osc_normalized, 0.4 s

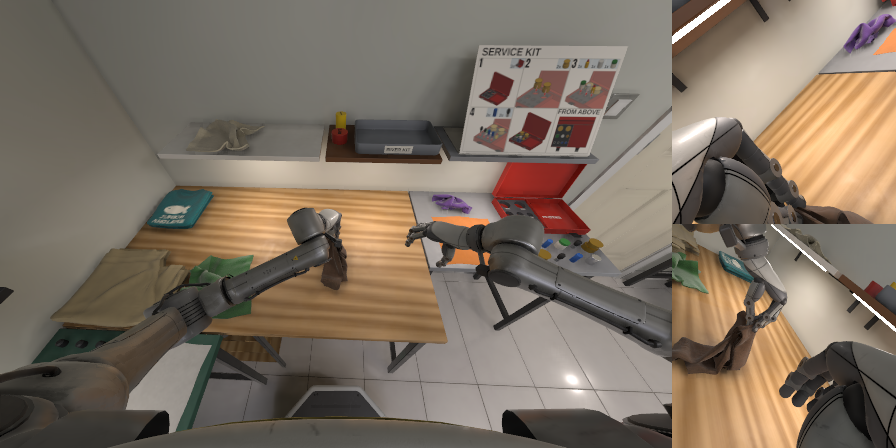R 504 -259 192, 12 13 -98, 69 70 17, 83, tips 11 1 134, 25 101 135, 7 101 135, -12 101 131. L 623 6 128, 13 -5 -99, -91 40 -14, 0, tips 17 -42 134, 26 -54 136, 8 -55 137, -11 -51 131. Base. Head 0 48. Camera 134 -2 736, 67 0 -75, 0 -100 0

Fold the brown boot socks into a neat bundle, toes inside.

[0.000, 0.000, 0.000, 0.000, 0.000, 0.000, -0.61, 0.000, 0.000, 0.000, 0.000, 0.000, 0.000, 0.000, 0.000, 0.000, 0.000, 0.000, 0.000, 0.187, -0.077, -0.180, 0.036, 0.072, -0.217, 1.00, 0.001, -0.004, -0.006, 0.000, 0.000, 0.000, 0.000, 0.000, 0.000, 0.000, 0.000, 0.000, 0.000, 0.000, 0.000, 0.000, 0.000]
